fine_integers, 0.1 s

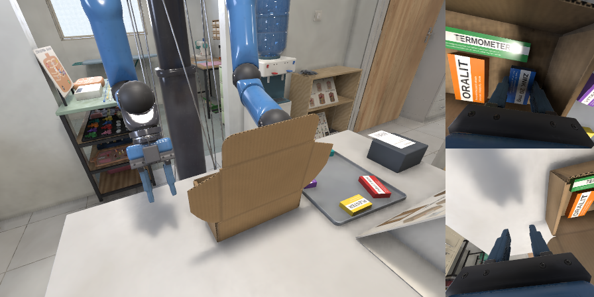R 462 -194 900, 42 0 -91, 0 100 0, 40. L 500 88 801, 0 0 -100, -1 100 0, 44. Base. Camera 872 -197 1234, -80 32 -51, 40 91 -5
46211,-19358,90024,23,27051,13,4037,49988,8782,80086,-165,31397,19,4363,0,0,0

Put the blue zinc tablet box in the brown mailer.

46228,-19338,90022,32,27049,-3,4037,50004,8813,80098,-178,31400,11,5463,-3,-14,0
